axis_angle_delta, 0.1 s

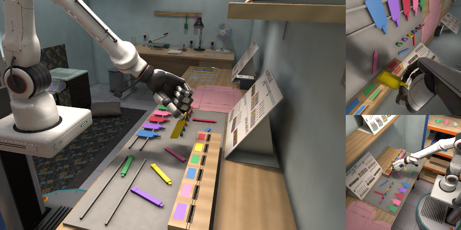R 643 24 963, 74 -48 -47, 31 87 -39, 1, tips 27 51 154, 29 81 157, 9 64 89, -14 61 79, -31 60 72. Base. Camera 743 -712 1315, -18 89 -42, 98 21 3

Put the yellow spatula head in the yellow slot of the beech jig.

position: 2.6 -0.8 0.8; rotation: 0.52 -0.78 0.35 10.0; gripper: 0.0; thumb: 0.2 1.6 -0.7; index: 0.1 -1.5 -0.9; middle: 0.0 0.0 0.0; ring: 0.0 0.0 0.0; little: 0.1 0.0 0.0
base: 0.0 0.0 0.0
